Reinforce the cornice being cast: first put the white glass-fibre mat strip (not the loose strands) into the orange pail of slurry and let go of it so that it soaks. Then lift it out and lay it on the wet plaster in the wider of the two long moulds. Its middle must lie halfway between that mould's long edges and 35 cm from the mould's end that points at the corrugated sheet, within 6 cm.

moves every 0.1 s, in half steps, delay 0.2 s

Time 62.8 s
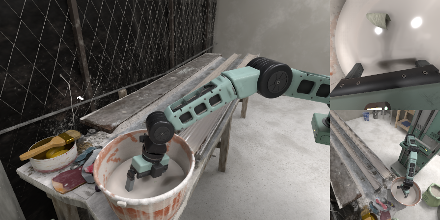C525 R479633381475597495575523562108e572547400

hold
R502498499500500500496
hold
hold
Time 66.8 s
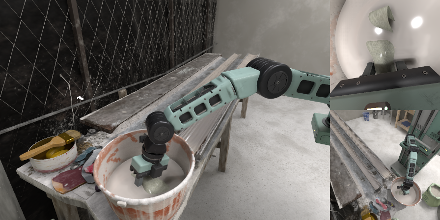C525 R479634381474597495575523562044e572547400

R502496499500500500496
R502498499
R502498499500500500496
hold
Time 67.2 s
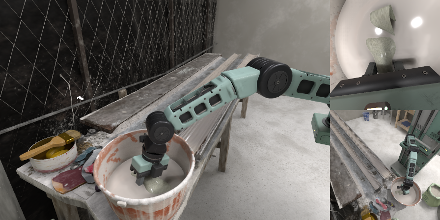C525 R479633381475597495575523562036e572547400

R500498500500500500496
hold
R502498499500500500496
hold
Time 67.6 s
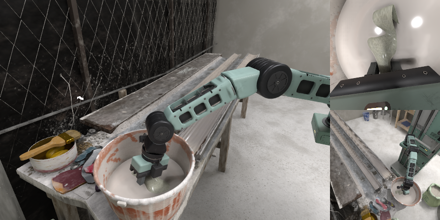C525 R479633381475597495575523562028e572547400

R502498499500500500496
R503486501
R503464501500500500496
R502446499
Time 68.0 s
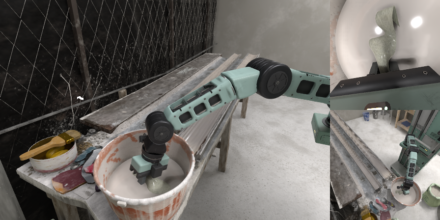C525 R479633381475597495575523562020e572547400

R502440499501500502496
R502440499e510474494
R501440497500500500497e510480494
R499436498498500501500
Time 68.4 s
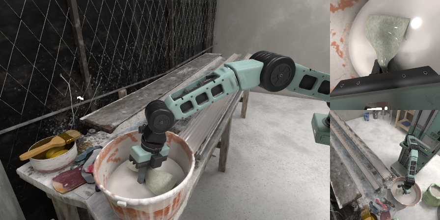C525 R479623381474597495575523562012e574542401

R497422499499500506497
R497408499499500510500
R496398498497500511497
R494394499497500511500
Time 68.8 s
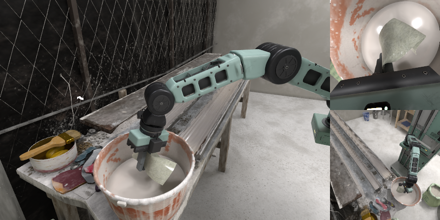C525 R478609380472596494574526562002e576536401

R494396499497500511500
R495408496499500510505
R496430498500500507500
R499454498499500506500
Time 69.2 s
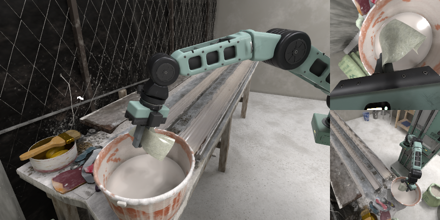C525 R477587380464593492572533561002e581527402

R500478500
hold
hold
hold
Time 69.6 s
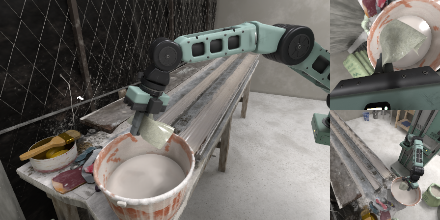C525 R476580380462592492571535561002e583524402

hold
hold
hold
hold
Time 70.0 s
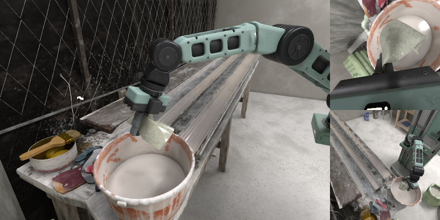C525 R476580380462592492571535561002e582524402

R503498498
hold
hold
hold
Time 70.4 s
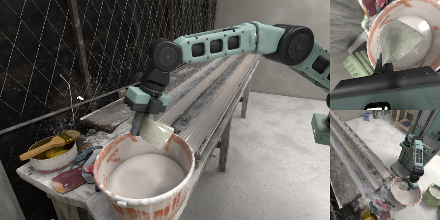C525 R476580380462592492571535561002e582524402

R520498525500508496500
R541498555500516488500
R557496580499522484500
R565500589497526480500e531452528
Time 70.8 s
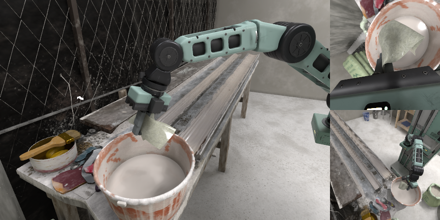C525 R479580383463593493574534558002e583523403

R567498593497528480500
R570498593499528479500
R570498593499526479500
R570500593499526479500
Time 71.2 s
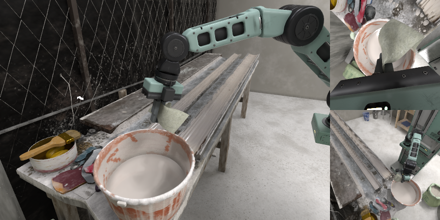C525 R491580402475597497587524543002e590513409

R569500592499528479500
R569502592499528479500
R566506591499526479500
R563510590499526479500
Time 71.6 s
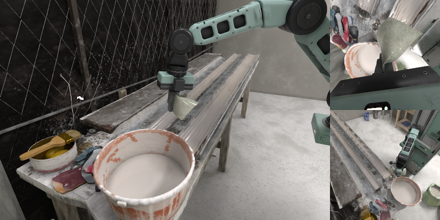C525 R506581421489599500596511524002e595506416

R560514592499524487500e511490526
R554518591500518496500
R552522592502516499500
R551528593502516499500
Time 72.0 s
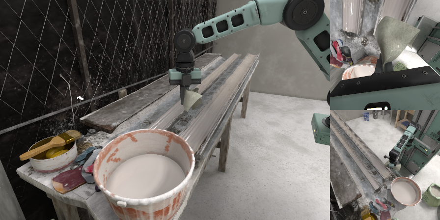C525 R518583441500600500600500507002e598503423

R550532592500516500500
R548534593500514500500
R548534593500514500500
R549534594502516499500
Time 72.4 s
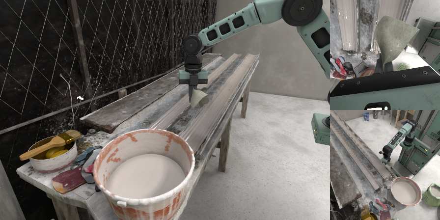C525 R528590460500600500600500496002e602501430

R548534593500516500500e501508535
R548534593500516500500
R548534593501516502500
R548534593503514501500
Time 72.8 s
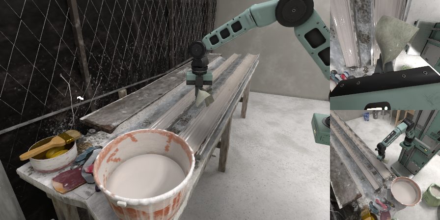C525 R537597480500600499599500485002e603502438

R549534590502514499500
R548534593500516500500
R548534593500516500500
R548532593500516500500
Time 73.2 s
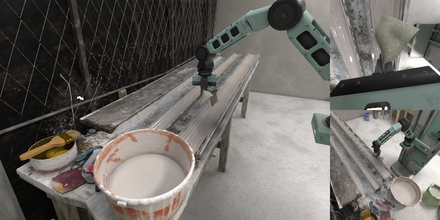C525 R547605499500600500597500474002e603505448

R547532591501516502500e497532552
R548534593501516502500
R546532589503514501500
R545530585502514499500
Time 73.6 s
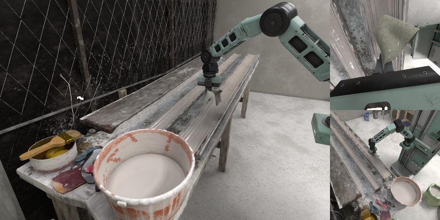C525 R557612519500600500593500463002e603511459

R538524568500512500500
R527518547500508500500
R515508524
R504500507
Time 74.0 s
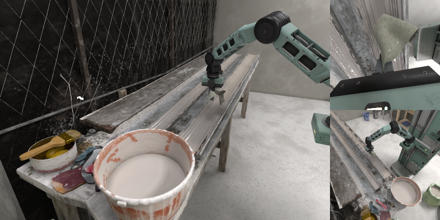C525 R565619536500600500589500455002e604518471

hold
hold
hold
R501498497
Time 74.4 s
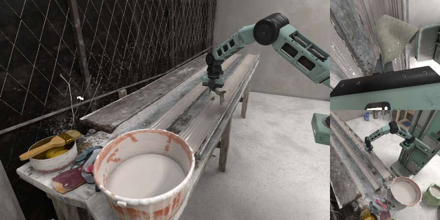C525 R566620538500600500589500454002e604520473

R500498496
hold
hold
hold
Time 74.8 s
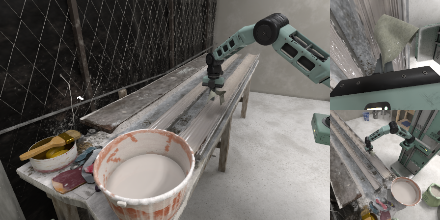C525 R566620538500600500589500454002e604520473

hold
hold
hold
R499510503492502505500
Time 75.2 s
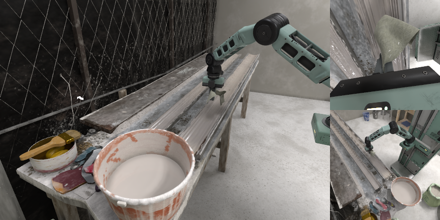C525 R566620537500600500589500454002e604520473

R497526507483502511500
R496536512477500512500
R495536510475500513500
R495536510476500515500
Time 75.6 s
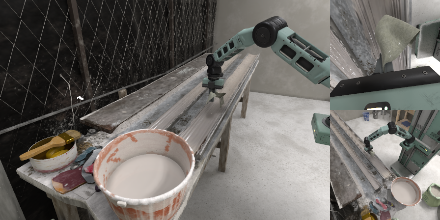C525 R565623539496600492589500454002e605523477

R495534508478500514500
R491528496483500511500
R484520482488500507500
R478510464497500502500
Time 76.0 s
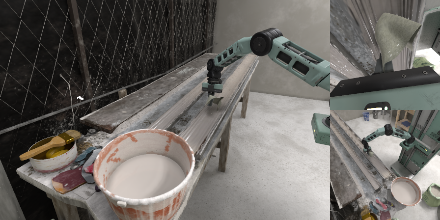C525 R564631541487596475589500454002e608534488

R478508453e477484474
R475504448503500498500
R473504446503500498500
R473504446503500498500
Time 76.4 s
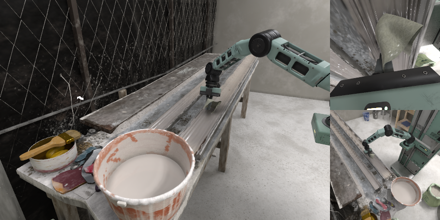C525 R559634533486595473589500454002e607535488

R475504448503500498500
R478502457508500497500
R483502466511500495500
R489502474514500492500
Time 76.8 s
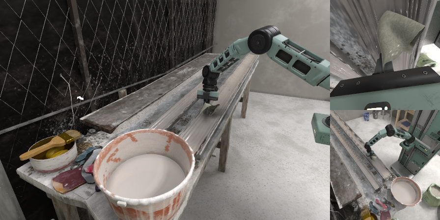C525 R554636523487596475589500454002e603531481

R492502479515500491500
R494500483516500492500
R492500484516500492500
R492500484516500492500
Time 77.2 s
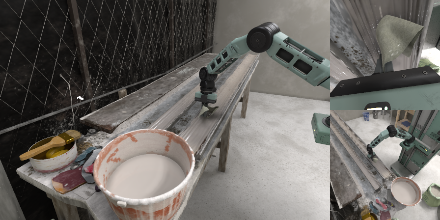C525 R551637518492599485589500454002e598528474

R493500485514500492500
R497498492
R500498496
hold
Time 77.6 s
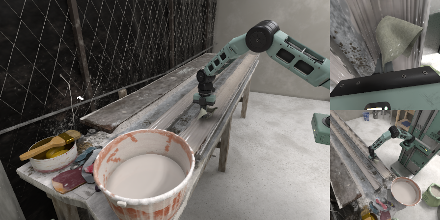C525 R550637515498600495589500454002e594526467

R501498497501500502500
hold
hold
hold
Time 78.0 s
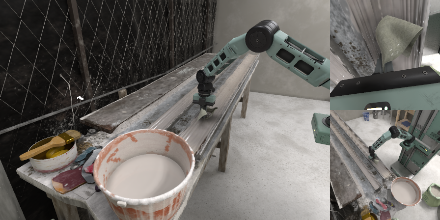C525 R550637515497600496589500454002e594526466

hold
hold
R503498501
hold
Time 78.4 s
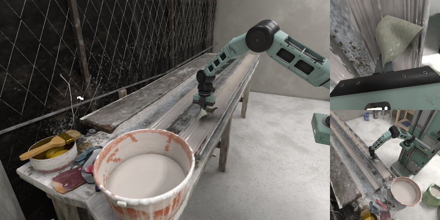C525 R550637515497600496589500454002e594525466

hold
hold
hold
hold
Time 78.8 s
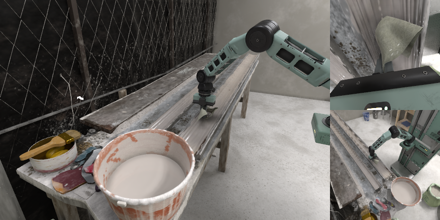C525 R550637515497600495589500454002e594525466

hold
hold
R502498499500500500540
R502498499500500500540
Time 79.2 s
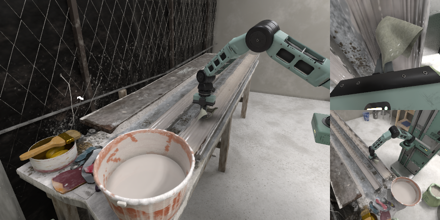C525 R550637515497600495589500454002e594525466

R502498499500500500540
R501498497500500500540
R501498497500500500540
R499498498500500500518
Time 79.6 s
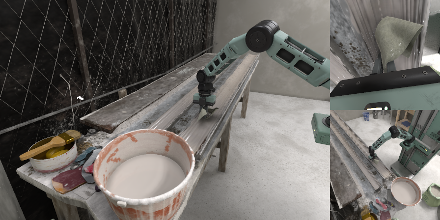C525 R550637515497600495589500454026e594526466

hold
hold
R494498501
hold
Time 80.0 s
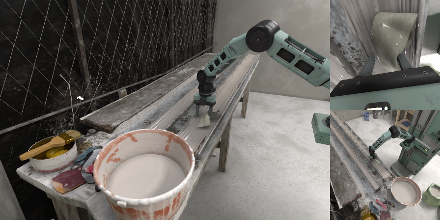C525 R550637515498600495589500454059e594525466

R500494500500500500515
R500474500
R494456501501500502514
R501444497e509472480
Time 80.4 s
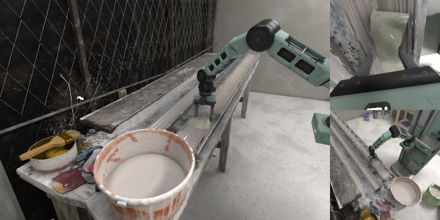C525 R551636515498600495589499454073e594525466

R509444492502500499505e511468477
R519440481e521456473
R530432472502500499505e530444465
R539424464503500501500
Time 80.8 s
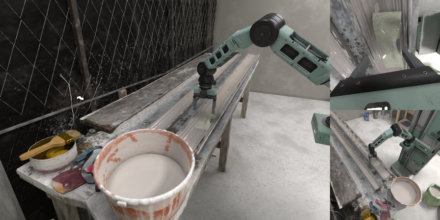C525 R551626514498600496589500454092e596520463

R546418457503500498505
R549412453503500498500
R550414452503500498505
R549416453
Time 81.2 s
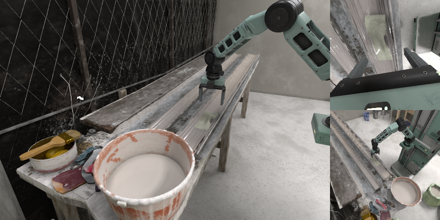C525 R559610507498600498589500454102e604507454

R546424460502500496503
R537438468
R525458475
R513478487
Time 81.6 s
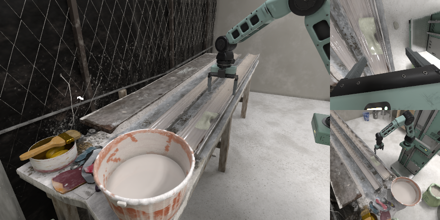C525 R569594499499600500589501454110e617494444

hold
R502498499
hold
hold
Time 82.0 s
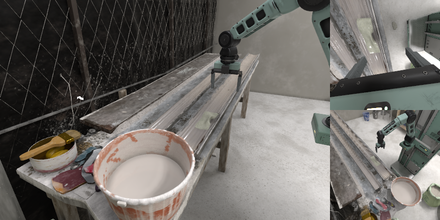C525 R571590496500600500589500454110e622491441

hold
hold
hold
hold
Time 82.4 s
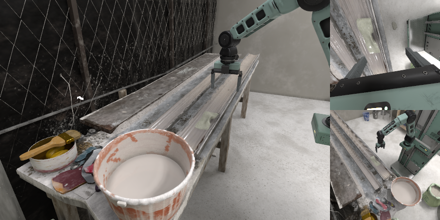C525 R571590496500600500589500454110e622491441

hold
hold
hold
hold
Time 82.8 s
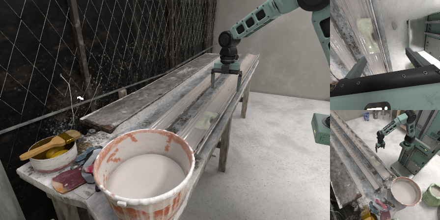C525 R571590496500600500589500454110e622491441

hold
hold
hold
hold
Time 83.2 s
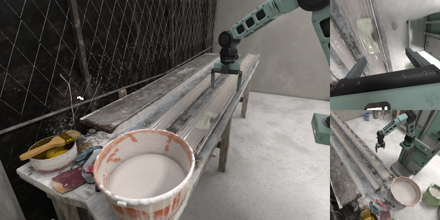C525 R571590496500600500589500454110e622491441

hold
hold
hold
hold
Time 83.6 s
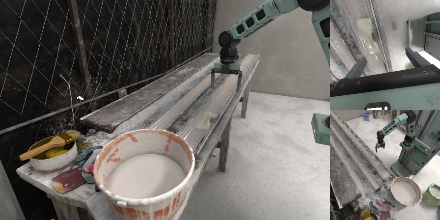C525 R571590496500600500589500454110e622491441

hold
hold
hold
hold
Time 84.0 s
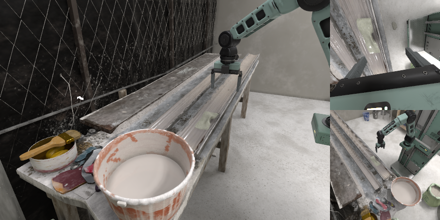C525 R571590496500600500589500454110e622491441

done
